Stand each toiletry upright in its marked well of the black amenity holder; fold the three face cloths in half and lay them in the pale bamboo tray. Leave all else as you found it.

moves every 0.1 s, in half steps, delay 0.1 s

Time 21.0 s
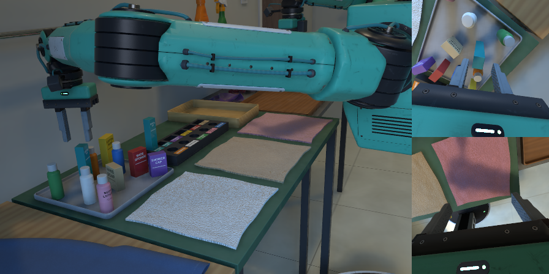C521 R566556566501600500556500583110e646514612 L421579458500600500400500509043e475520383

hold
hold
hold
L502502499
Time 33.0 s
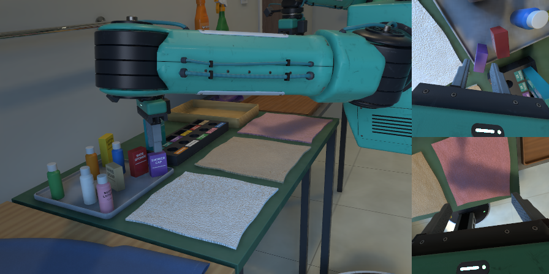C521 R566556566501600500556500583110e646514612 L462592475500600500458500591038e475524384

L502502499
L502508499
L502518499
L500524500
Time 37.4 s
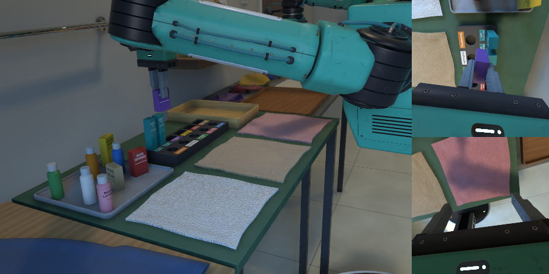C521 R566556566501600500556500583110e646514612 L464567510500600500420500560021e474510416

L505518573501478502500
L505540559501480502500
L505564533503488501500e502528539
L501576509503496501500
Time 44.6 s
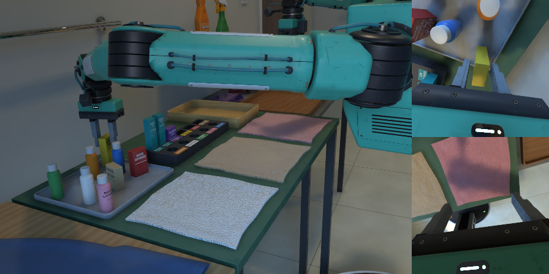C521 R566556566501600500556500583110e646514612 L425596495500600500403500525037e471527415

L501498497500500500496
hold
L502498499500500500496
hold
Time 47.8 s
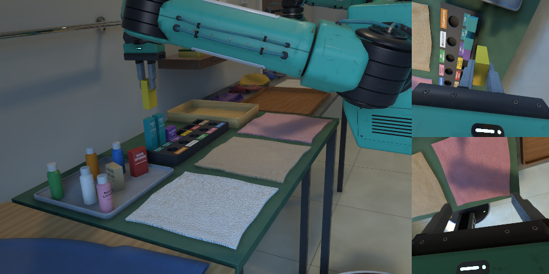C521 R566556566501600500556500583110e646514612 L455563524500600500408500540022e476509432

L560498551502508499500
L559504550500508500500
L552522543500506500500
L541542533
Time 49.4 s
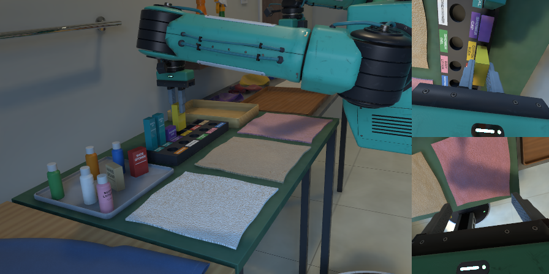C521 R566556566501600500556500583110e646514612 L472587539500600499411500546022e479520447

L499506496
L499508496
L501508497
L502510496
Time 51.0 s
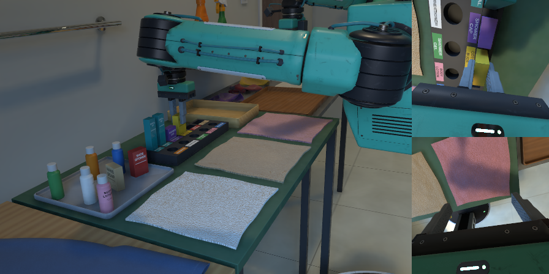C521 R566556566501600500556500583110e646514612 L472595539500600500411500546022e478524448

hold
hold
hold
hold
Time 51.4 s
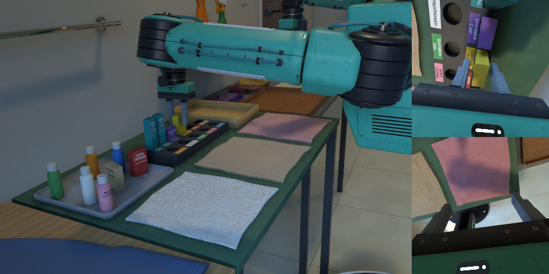C521 R566556566501600500556500583110e646514612 L472596539500600499411500546038e478524448

hold
L502488499
L502476499
L501458497
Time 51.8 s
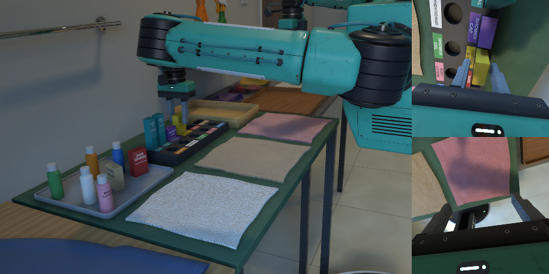C521 R566556566501600500556500583110e646514612 L472595539500600499411500546038e478524448

L499440496
L498424494e505464497
L497420488e504462492
L488438463e495470470
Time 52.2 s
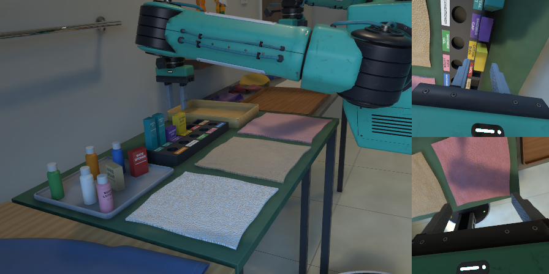C521 R566556566501600500556500583110e646514612 L471581538500600500411500546038e479518447

L477464436e484482443
L469486420500504500500e479496428
L470496417500508500500e479504425
L472498418500510500500e484502424
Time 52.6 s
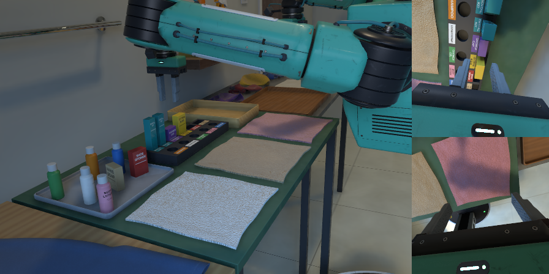C521 R566556566501600500556500583110e646514612 L466574525500600500412500548038e476513435

L472498418500512500500e487504425
L470498417500512500500e491502424
L470498417500510500500
L470498417499510498500
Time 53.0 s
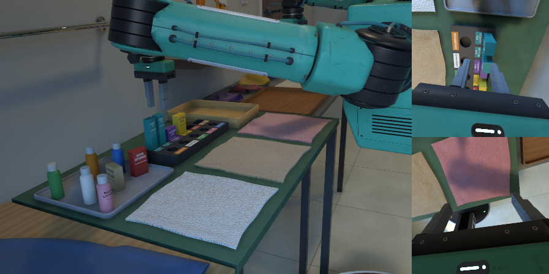C521 R566556566501600500556500583110e646514612 L460574507499600501417499556038e473513417

L470500417499510498500
L472500418500510500500
L472502418500510500500e504510430
L472516425500510500500e505514439
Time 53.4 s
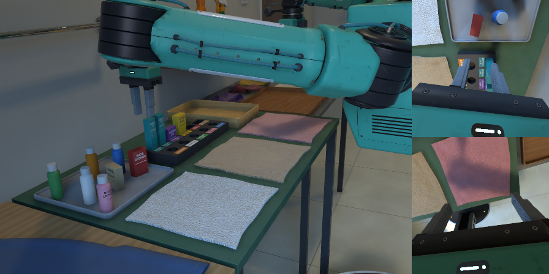C521 R566556566501600500556500583110e646514612 L454575489500600501421499562038e473515400

L476534434500510500500e505520449
L486550457e502522470
L494554480
L498544494
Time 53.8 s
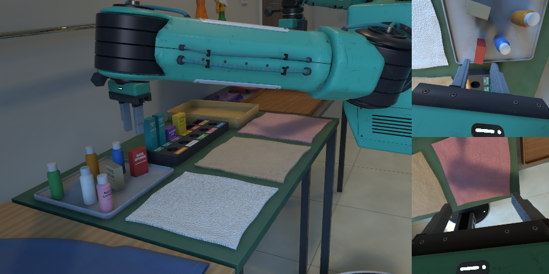C521 R566556566501600500556500583110e646514612 L449583477500600501425500566038e474519388

L502526499
L502510499
hold
hold
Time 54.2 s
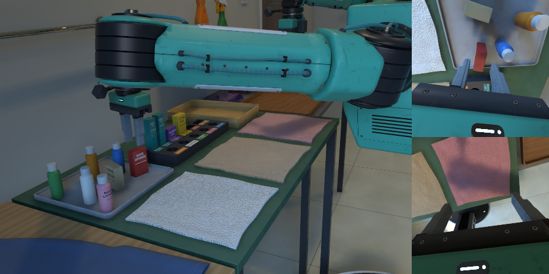C521 R566556566501600500556500583110e646514612 L449589477500600501425500566038e474522388

hold
L502504499
L502510499
L504522499
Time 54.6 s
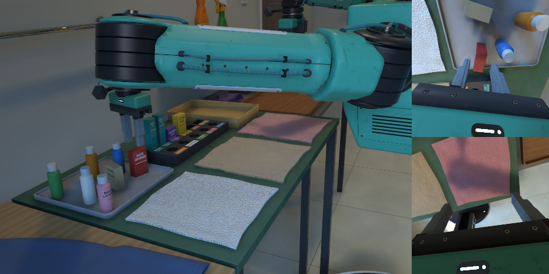C521 R566556566501600500556500583110e646514612 L449589477500600501425500566038e474522388

L504530499500502500500
L503534501
L502532499
L502526499
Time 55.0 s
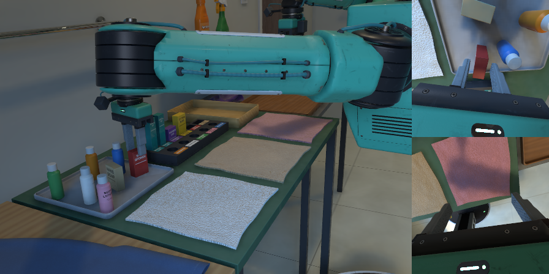C521 R566556566501600500556500583110e646514612 L449596477500600500426500567038e473525388

L502516499
hold
hold
L502498499
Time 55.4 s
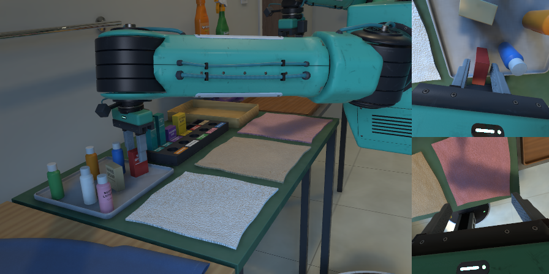C521 R566556566501600500556500583110e646514612 L449600477500600500425500567038e473526389

hold
hold
hold
hold
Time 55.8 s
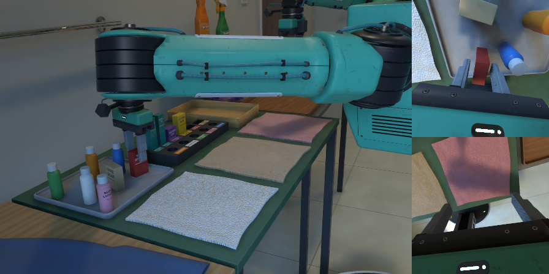C521 R566556566501600500556500583110e646514612 L449599477500600500425500567038e473526389

L503498501
hold
hold
hold
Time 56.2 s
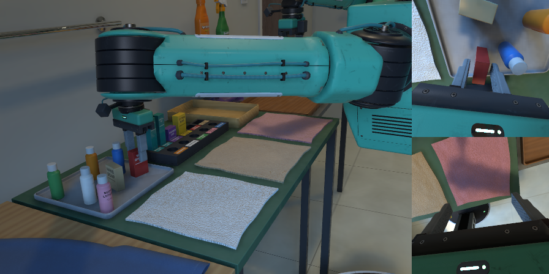C521 R566556566501600500556500583110e646514612 L450599477500600500425500567038e473526389

L502500499500500500496
hold
L502498499498500501496
hold
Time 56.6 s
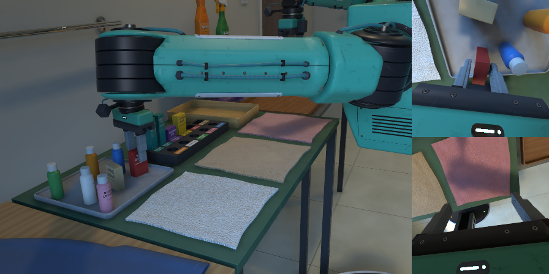C521 R566556566501600500556500583110e646514612 L450600477500600500425500567029e473527389

L502498499500500500496
hold
L500498500500500500496
hold
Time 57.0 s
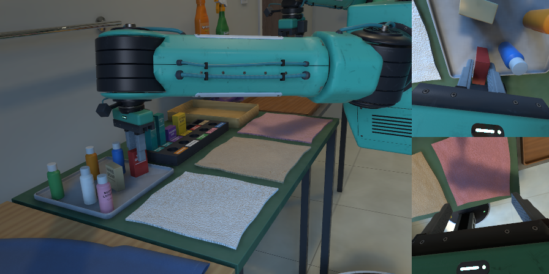C521 R566556566501600500556500583110e646514612 L450600477500600500425500567022e473526389

L502498499500500500496
hold
hold
hold
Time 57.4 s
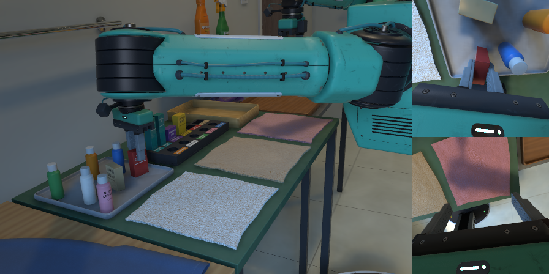C521 R566556566501600500556500583110e646514612 L450600477500600500425500567022e473526389

L502488499
L502476499e501486502
L502458499e503476501
L502440499
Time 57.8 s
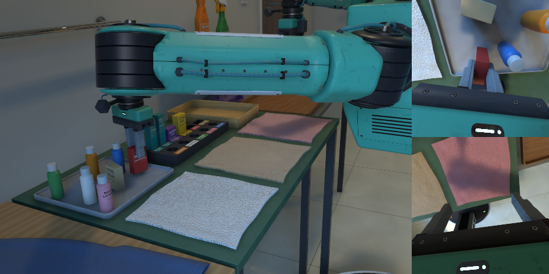C521 R566556566501600500556500583110e646514612 L450596477500600500425500567022e473525389

L502426499
L502416499
L500412500
L502416503500498500500e505464508
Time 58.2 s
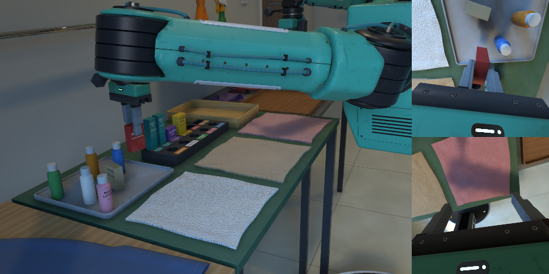C521 R566556566501600500556500583110e646514612 L450580477500600500426500567022e474519388

L511430524500496500500
L521446546500494500500
L528470565500492500500
L532490575500492500500
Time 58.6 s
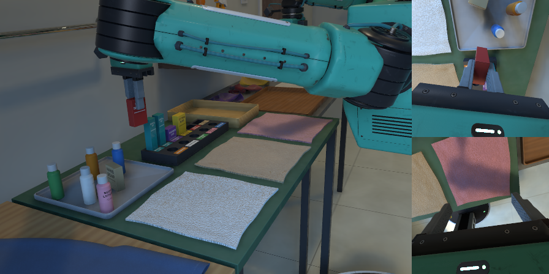C521 R566556566501600500556500583110e646514612 L452566484500600500423500564022e475512393

L533498579500492500500
L533498579501492502500e498490578
L534498578501492502500e503488577
L534498578502492499500e504496579
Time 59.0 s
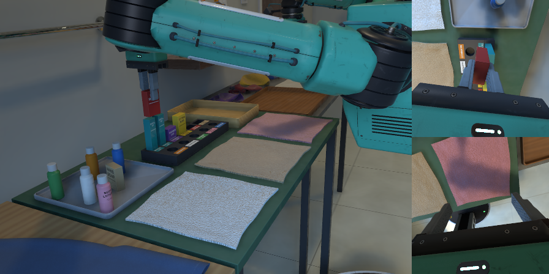C521 R566556566501600500556500583110e646514612 L459566502500600500419500559022e474510408

L533498579502492499500e507498579
L532500577501492502500e511498579
L533500576501492502500e514500579
L533498576502492499500e517502580
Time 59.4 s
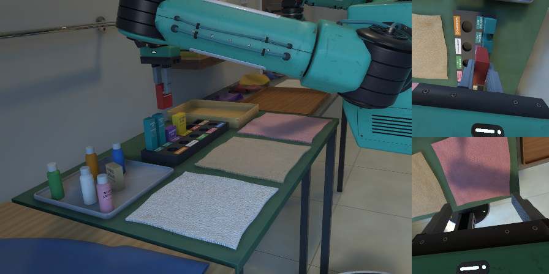C521 R566556566501600500556500583110e646514612 L466566520500600500416500554022e475509425

L533496576502494499500e521500579
L533498576501494502500
L532498577501492502500
L530502576501492502500
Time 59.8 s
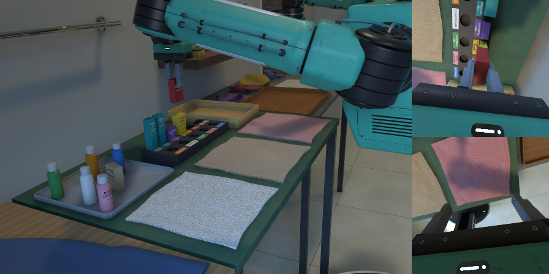C521 R566556566501600500556500583110e646514612 L473566537500600500413500549022e480508443

L529518570
L525536556503498501500
L514558532e511532538
L505574508e500536519
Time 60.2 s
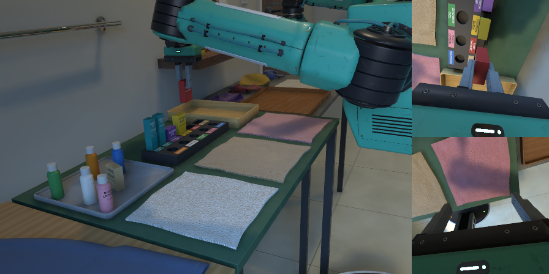C521 R566556567501600500556500583110e646514612 L478572552500600500411500546022e485512458

L502574499e496538508
L501564497
L501542497500500500500
L502526496
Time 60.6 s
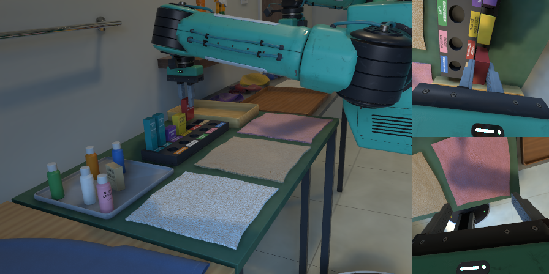C521 R566556566501600500556500583110e646514612 L478587552500600501411500546022e485519460

L502510496
hold
hold
hold
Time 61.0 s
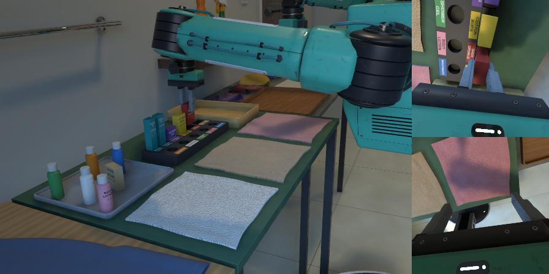C521 R566556566501600500556500583110e646514612 L478589552500600500411500546022e485522460

hold
hold
L499498496
hold
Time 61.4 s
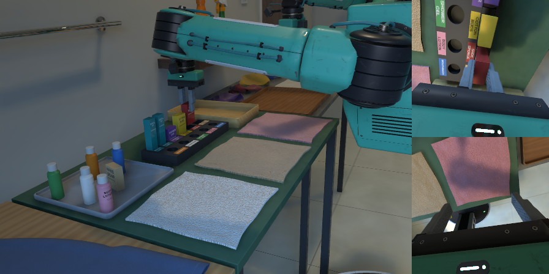C521 R566556566501600500556500583110e646514612 L478589552500600500411500546022e485522460

hold
hold
L502502499
L503506501
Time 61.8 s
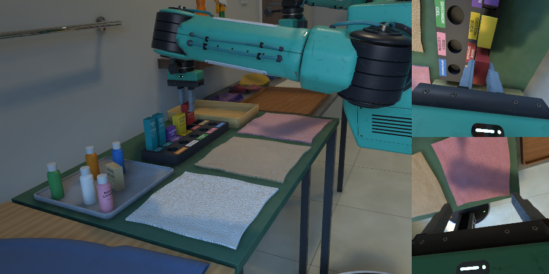C521 R566556566501600500556500583110e646514612 L478590552500600500411500546022e484522460

L502508499
L499508498
L499508498
L501510497
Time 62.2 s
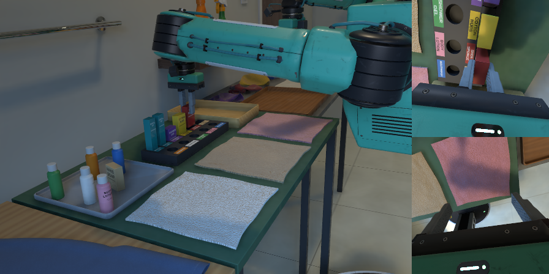C521 R566556566501600500556500583110e646514612 L478592552500600500411500546022e485523460

L501514497
L501518497
L502518496
L502516496
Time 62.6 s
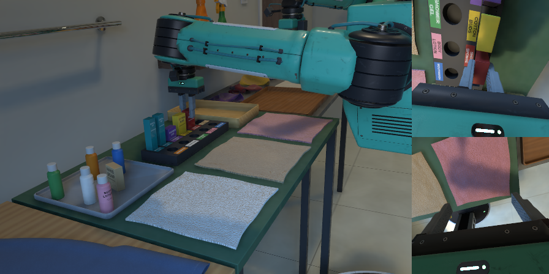C521 R566556566501600500556500583110e646514612 L478596552500600500411500546022e484525461

L501510497
L499508498
hold
L502502499
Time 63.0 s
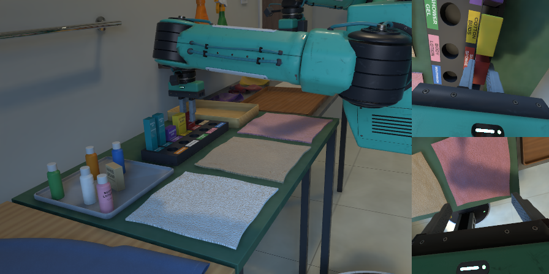C521 R566556566501600500556500583110e646514612 L478598552500600500411500546022e484527461

hold
hold
hold
L501498497500500500516
